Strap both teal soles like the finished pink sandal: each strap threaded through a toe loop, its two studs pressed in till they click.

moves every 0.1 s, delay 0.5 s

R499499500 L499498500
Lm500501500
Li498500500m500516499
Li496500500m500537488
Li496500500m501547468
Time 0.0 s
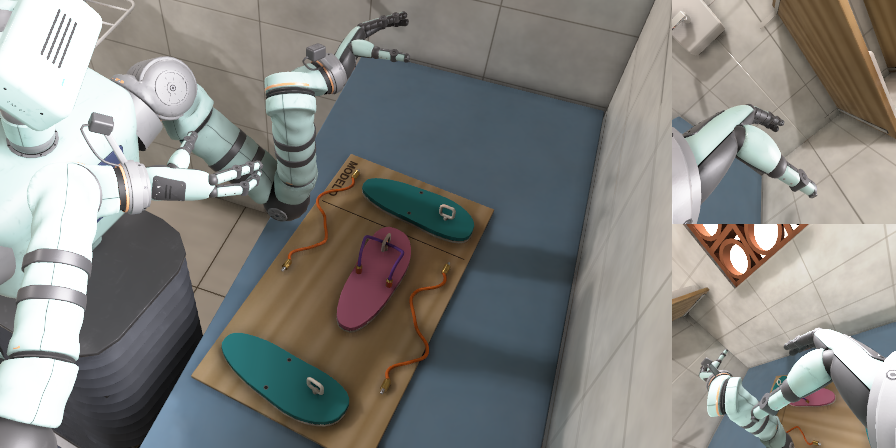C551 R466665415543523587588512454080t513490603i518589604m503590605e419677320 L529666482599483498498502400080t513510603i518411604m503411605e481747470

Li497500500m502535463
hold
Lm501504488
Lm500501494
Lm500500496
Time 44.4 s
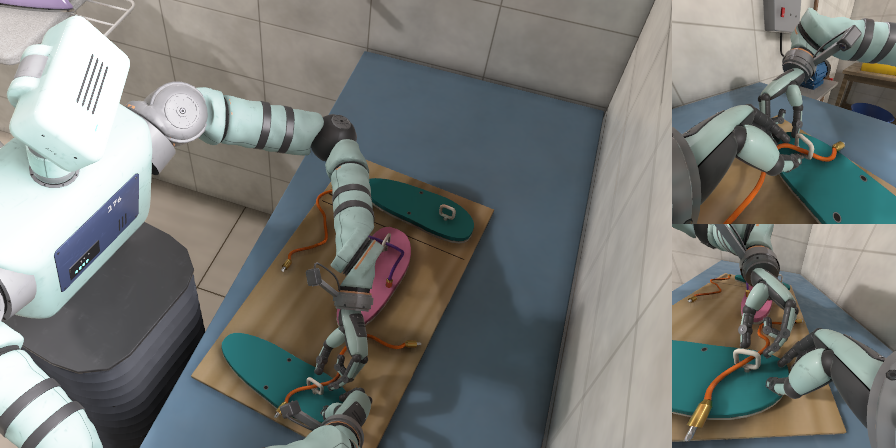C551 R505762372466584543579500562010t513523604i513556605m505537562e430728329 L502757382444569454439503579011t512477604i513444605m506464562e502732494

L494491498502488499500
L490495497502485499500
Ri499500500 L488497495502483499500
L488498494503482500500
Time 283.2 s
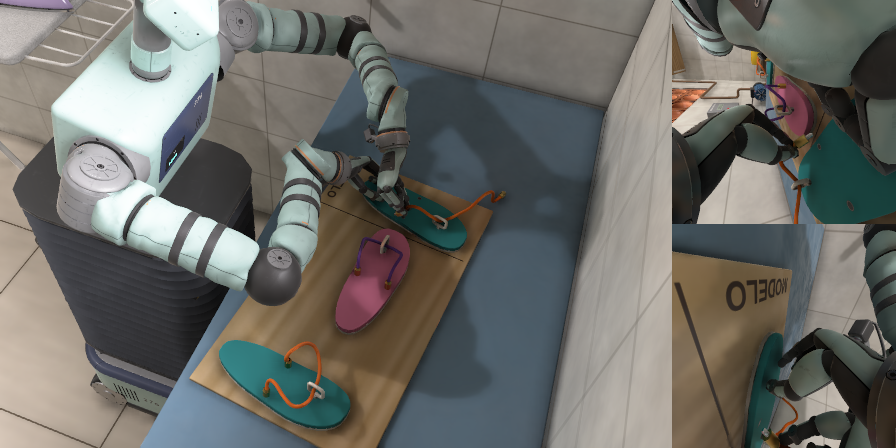C551 R529764488572564472536500593012t512521604i513555605m506536561e479722407 L539755470553576464547509588000t513467605i514454606m506462553e513733575

L502501501495510489500
L502499500497508492500
L500499499498505495500
L499499500499502497500
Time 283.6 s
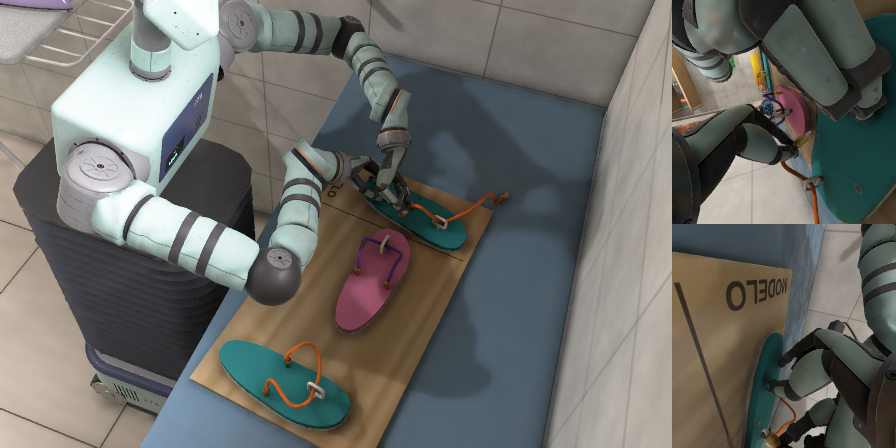C551 R529764488572564472536500593012t512521604i513555605m506536561e479722407 L540755470558562448563505577000t513467605i514454606m506462553e510736578

hold
L500499500500501499500
hold
hold
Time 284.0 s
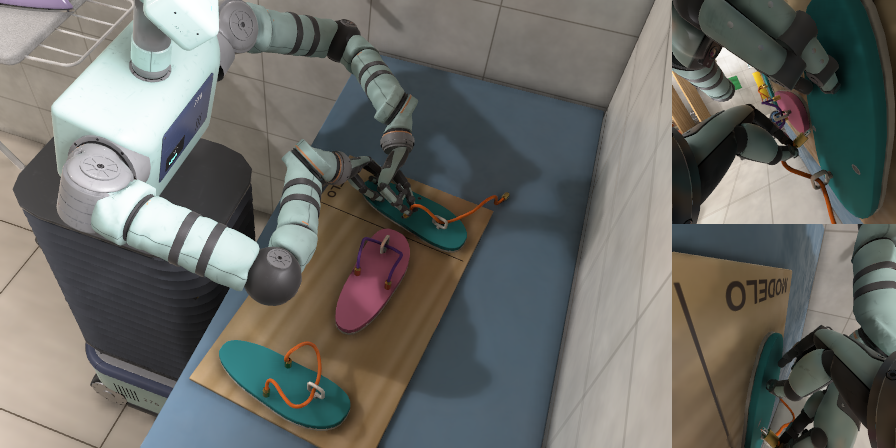C551 R529764488572564472536500593012t512521604i513555605m506536561e479722407 L541755470558550436574500568000t513467605i514454606m506462553e507739579

hold
L499500501
L499502503
L499503503
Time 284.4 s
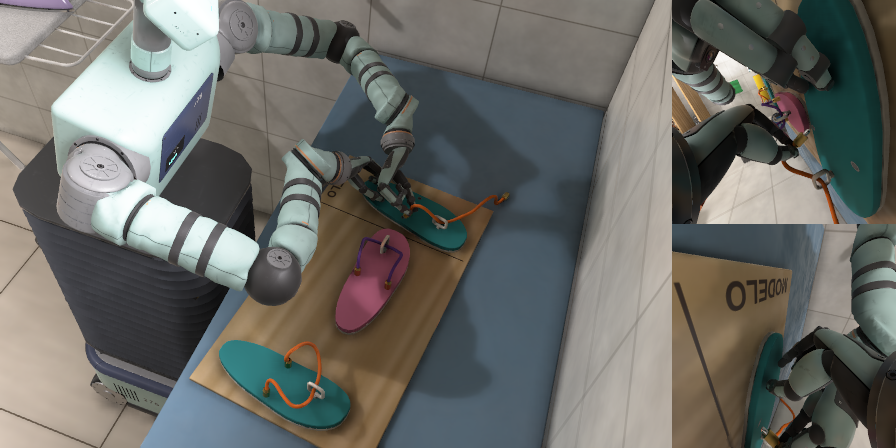C551 R529764488572564472536500593012t512521604i513555605m506536561e479722407 L541755470558548435575499566000t513467605i514454606m506462553e507740580

L500502501
L499502500
hold
L499501500t501486495i502514495
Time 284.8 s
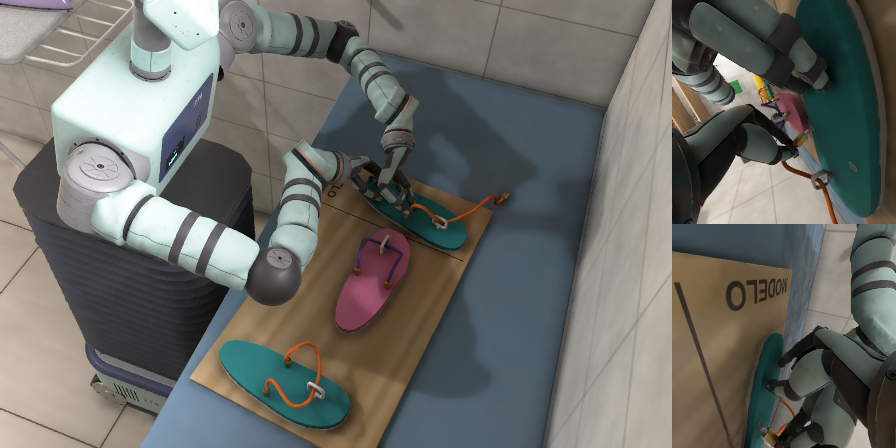C551 R529764488572564472536500593012t512521604i513555605m506536561e479722407 L541756470558548435575499566000t513467605i514454606m506462553e507740580

Lt501484494i502516494
Lt501482493i503518493
Lt501480492i503520491
Lt502478491i504521490
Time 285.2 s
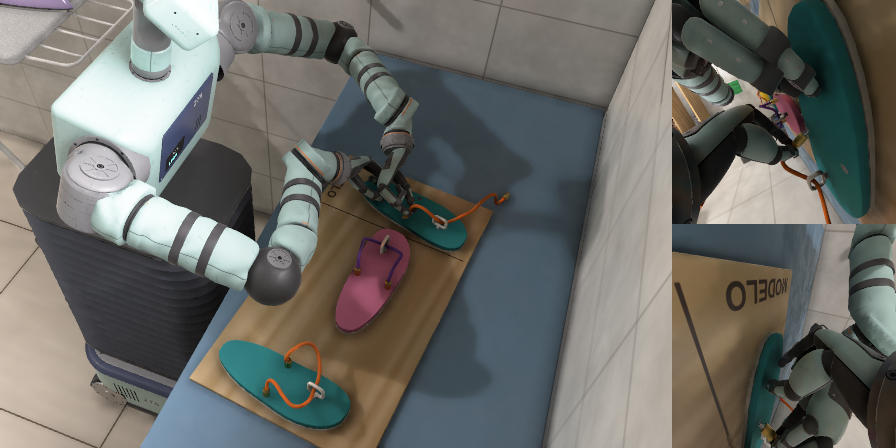C551 R529764488572564472536500593012t512521604i513555605m506536561e479722407 L541757471558548434575499566000t513467605i514454606m506462553e506741580

Lt503476490i505524489
Lt503475489i505525488
L498500500501499501500t503474488i505526487
L497499500502499502500
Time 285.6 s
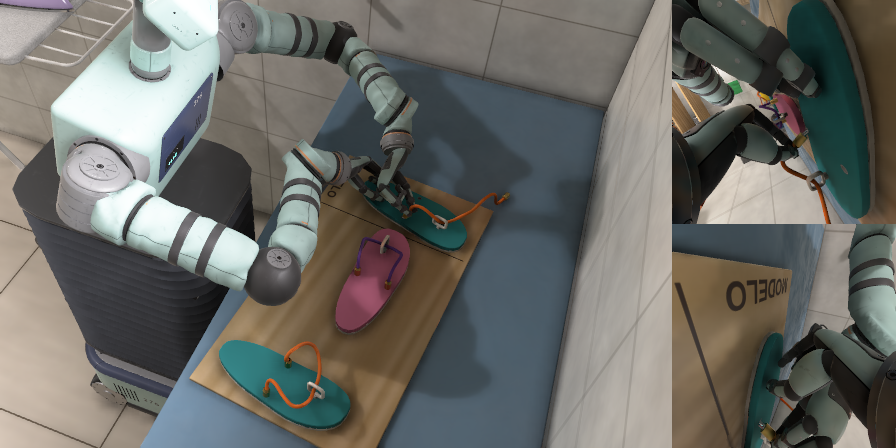C551 R529764488572564472536500593012t512521604i513555605m506536561e479722407 L541757471558548435575499566000t513467605i513454606m506462553e506741580

L496499501503499503500
L495498502505499505500
L495498502506498506500
L495499502506498505500
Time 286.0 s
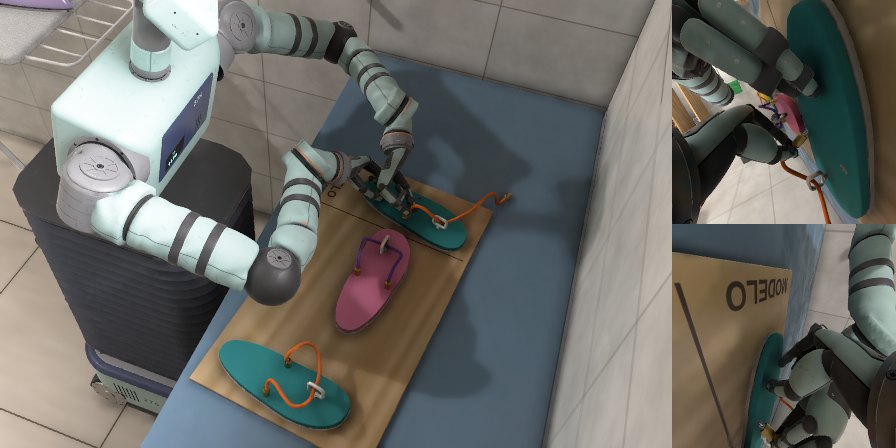C551 R529764488572564472536500593012t512521604i513555605m506536561e479722407 L541757471558548435575499566000t513467605i513454606m506462553e506741580

L495499502504499504500
L496499501503499503500t502477490i504523489
Lt501482493i503518492m500501501
L498500501t501488496i502513496m500501502
